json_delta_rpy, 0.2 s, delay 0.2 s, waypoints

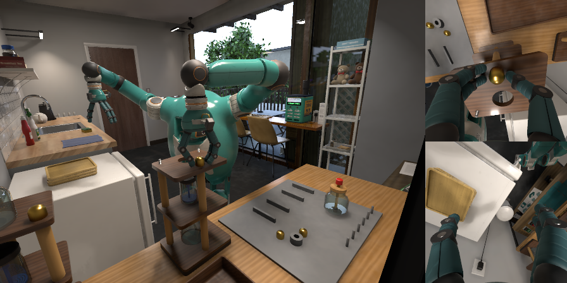R 249 -421 1157, 0 -1 -100, 0 100 -1, 126, tips 0 -75 146, 12 74 147, -12 74 147. L 517 205 1100, 0 0 -100, 69 -72 0, 32, tips 0 25 146, 12 -24 146, -12 -24 147. Base. Camera 1029 420 1315, -91 -31 -28, -31 95 -5

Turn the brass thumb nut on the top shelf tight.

{"right": {"position": {"x": 0.4, "y": -0.2, "z": 0.8}}, "left": {"position": {"x": -0.3, "y": 0.1, "z": -0.3}, "rotation": {"roll": -0.3, "pitch": 0.2, "yaw": 51.0}, "grip": 0.25, "thumb": {"thumb_x": 0.0, "thumb_y": 1.0, "thumb_z": 0.0}, "index": {"index_x": 0.0, "index_y": -0.1, "index_z": -0.1}, "middle": {"middle_x": 0.0, "middle_y": -0.1, "middle_z": -0.1}}, "base": {"forward": 0.1, "left": -0.2, "turn_left": 0.0}}
